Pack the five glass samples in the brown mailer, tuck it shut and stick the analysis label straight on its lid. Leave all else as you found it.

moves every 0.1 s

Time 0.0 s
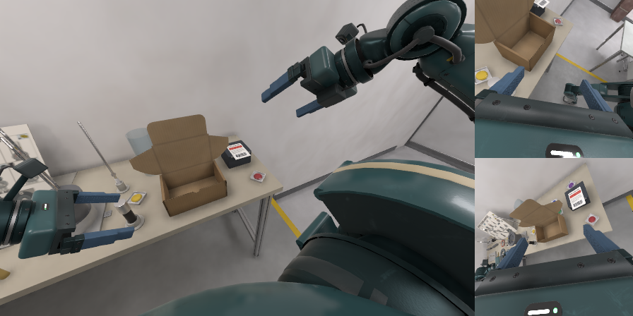C537 R527532343444566551583543535110e616534287 L438576301560562551568495427110e394587215 E460538

hold
L503500497
L509501493
L516502488
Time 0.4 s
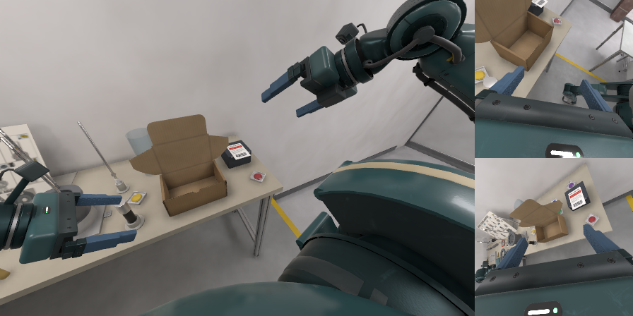C537 R527532343444566551583543535110e616534287 L440576300560562551568495427110e394588214 E460538

L521503483
L521502482
L518501485
L513501490
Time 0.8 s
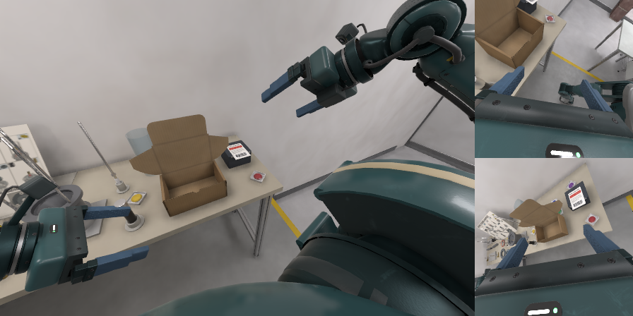C537 R527532343444566551583543535110e616534287 L449577292559562551568495427110e395590211 E460538

L508501494
L504501497
hold
hold
hold
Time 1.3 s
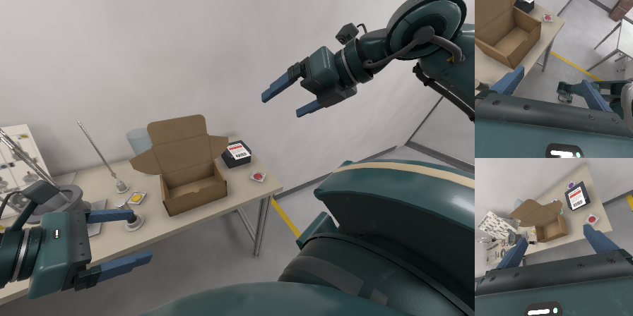C537 R527532343444566551583543535110e616534287 L451577291559562551568495427110e395591210 E460538

B501498499
B505493497
B511487494
B516480492
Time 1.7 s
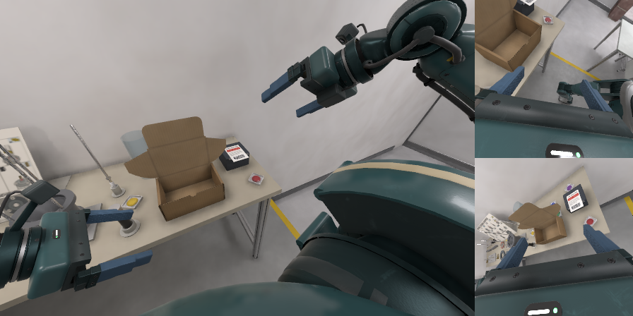C537 R527532343444566551583543535110e616534288 L451577291559562551568495427110e395591210 E460538

B520475489
B523470487
B525468486
B526467486
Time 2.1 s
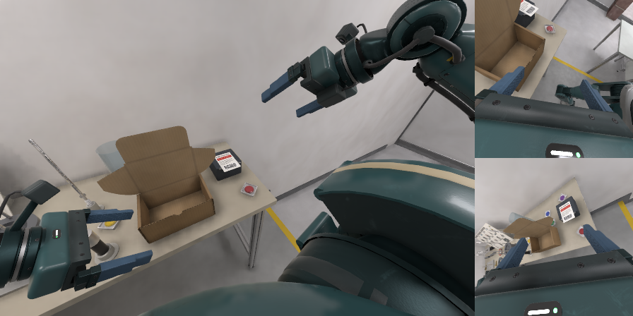C537 R527533343444566551583543535110e615534285 L451577291559562551568495427110e395591207 E460538

B526467486
B525468486
B522471488
B519475490
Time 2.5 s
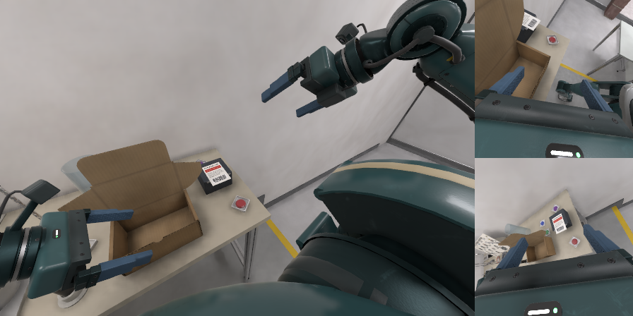C537 R527533343444566551583543535110e616534286 L451577291559562551568495427110e395591208 E460538

B515480491
B511486494
B506493497
hold
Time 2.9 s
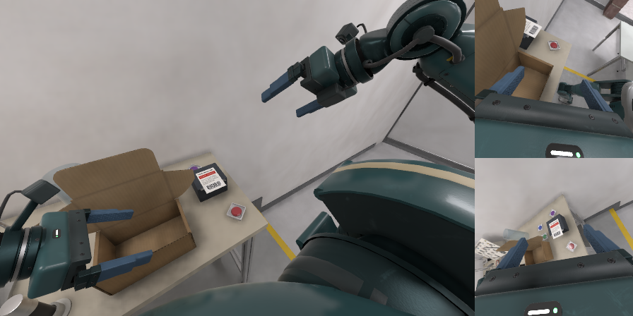C537 R527533343444566550583543535110e616534287 L451577291559562551568495427110e395590210 E460538

hold
hold
hold
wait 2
E508500
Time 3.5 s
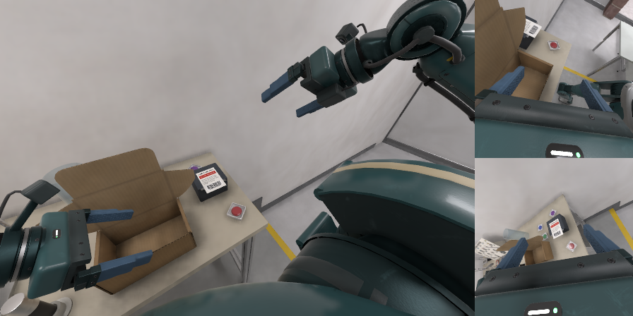C537 R527532343444566551583543535110e616534287 L451577291559562551568495427110e395591210 E460538

E530500
E562499
E594498
E619498
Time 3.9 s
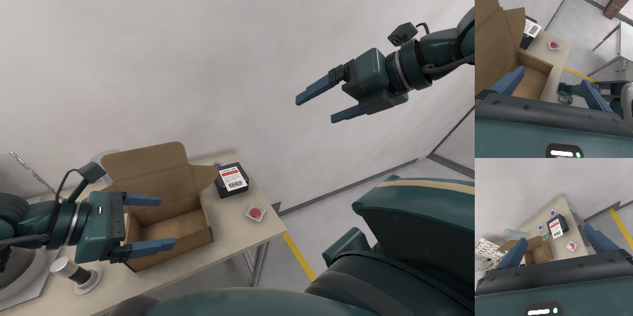C537 R551533335457566562589543516110e626534260 L465577300569562537550495414110e394591233 E473538

E630498
E627498
E607499
E575499
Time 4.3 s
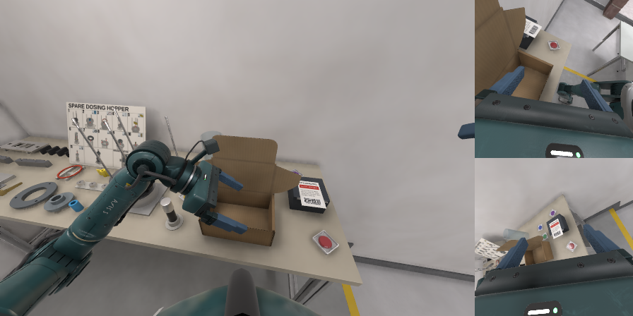C537 R599533292495566575584543468110e624534190 L508577308578562495498495400110e411591288 E504537

hold
hold
hold
hold
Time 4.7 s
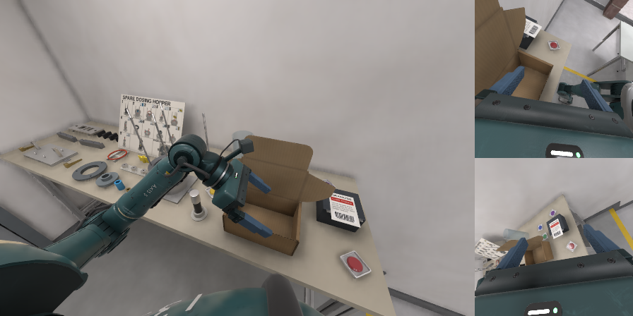C537 R607533278506566575579543456110e617534173 L519577306577562484484495401110e421591300 E512537

hold
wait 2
R498503507500497499500 L495503505500497502500
R495507516500493498500 L490508512499494504500
R491513527499489497500 L483513520498491506500
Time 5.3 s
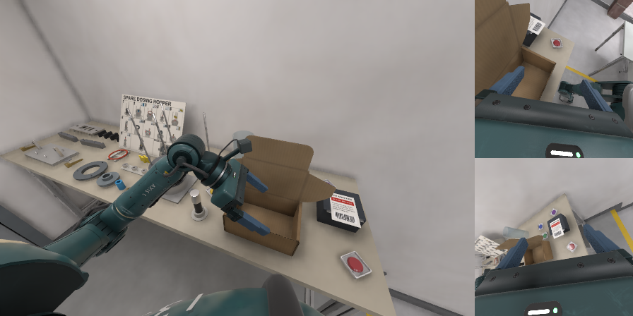C537 R606534281503566575582542460110e619534175 L517579308575565487488494401110e419590299 E513537

R488518534499486496500 L478516525498488508490
R484523539500483495500 L474519529499485509500
R481525540500482495491 L472521531499484510483
R479527540501483494500 L471521532498485510500
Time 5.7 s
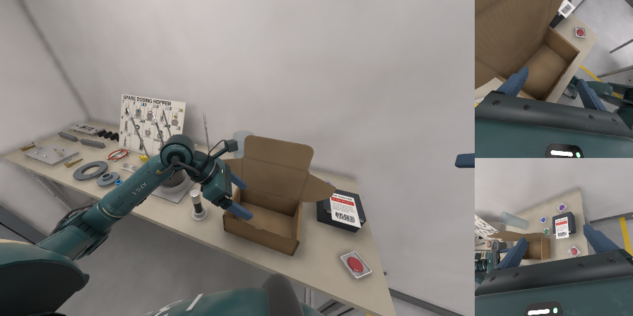C537 R599544297489567573592536481109e628534191 L506587321567574501511491401091e410588297 E513537

R478528540501484494486 L471521532498485510491
R477529539501484494500 L471520532498485510500
R477530539501483494495 L471520534498485510500
R478530538501484494500 L474520536499485510500
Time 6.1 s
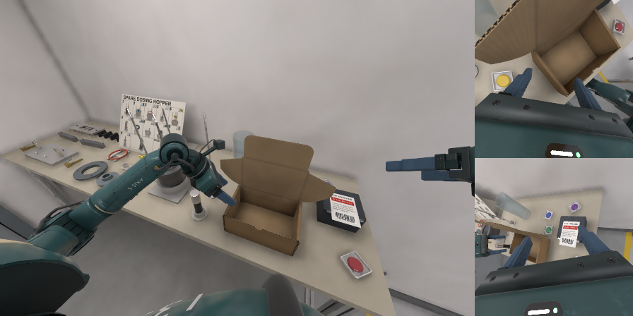C537 R589557315476568569596527506090e634539212 L493597335554584512534491406082e405585296 E513537

R477530538501484495494 L476519537499484511500
R477530537501484495500 L478517539499485511500
R478530537502484494500e494516545 L480516539499485510500
R478531537501484494500 L483513534499487508500
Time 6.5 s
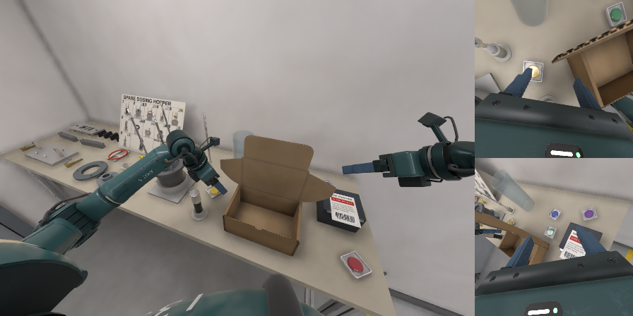C537 R580569330467570564594520527084e633548233 L484604350538591519553496415082e407582299 E513537

R478531537501484494500 L487510527499490507500
R478532537501484494500 L492506518500493505500
R479532536501484495500 L496504509500496502500
R479532535501483495500 L498501504
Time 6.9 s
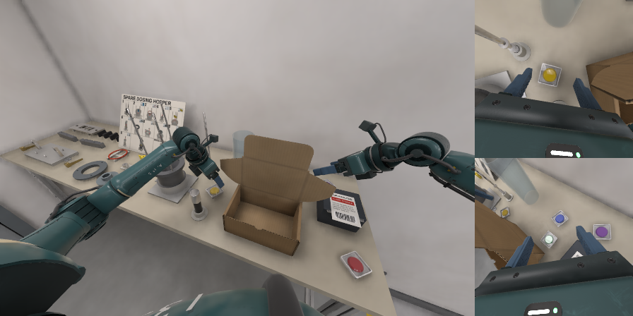C537 R569585348457573553584511553084e626556252 L479608360526594522565499424082e410581302 E513537

R479533535501483494500 L500500501
R479533535501483494500
R481533534501483494500
R484529529501485494500
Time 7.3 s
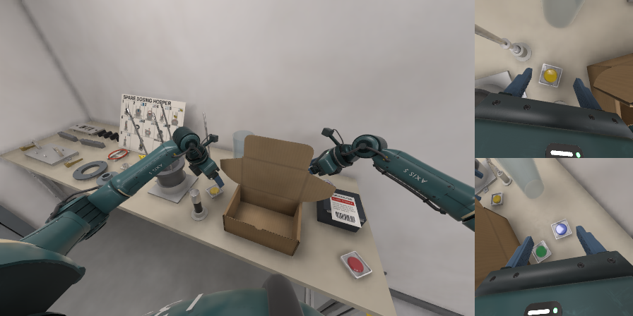C537 R560600363450577541567504574084e613562270 L479608361526594522565499424082e410581302 E513537

R487523524501488495500
R491515517501492497500
R495508509501496499500
R498503504
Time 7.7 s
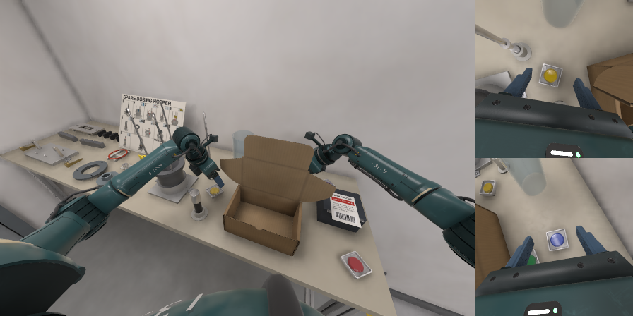C537 R556607371449579535557501582084e603564279 L479608361526594522565499424082e410581302 E513537

R500501501500500499500
hold
hold
L499507500500501501500
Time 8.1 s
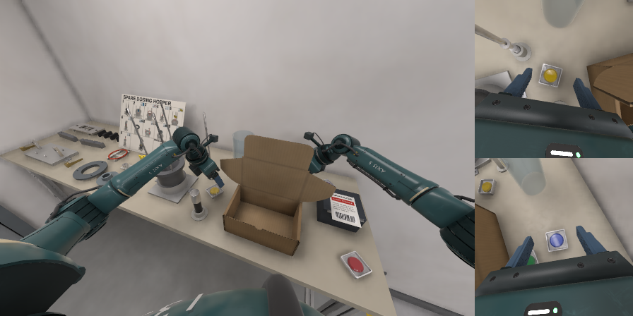C537 R555608371449579534556500583084e602563280 L479608361527594522565499424082e410581302 E513537

L498515500500502501496
L497523499500502500500
L497527499500503500500e498510490
L498526499
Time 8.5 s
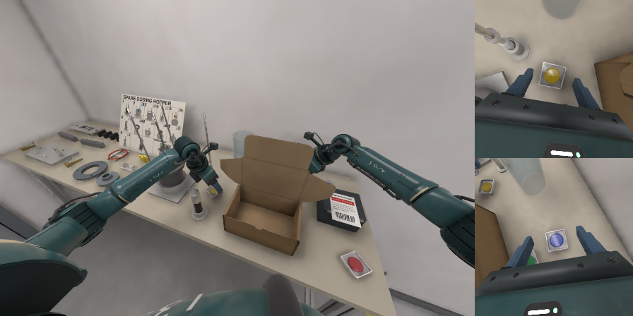C537 R555607371449579535556500583084e602563280 L478618360526594521562500422078e409584299 E513537

L500522500501501500496
L500518500
L500513500
L500507500
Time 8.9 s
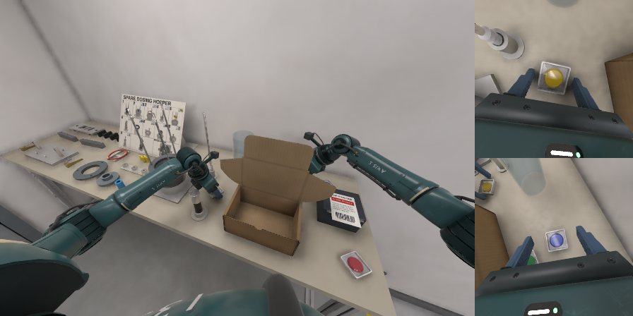C537 R555608371449579535556500583084e602564280 L478626360527594521561501421074e409587297 E513537

hold
L499502500499500500475
hold
hold
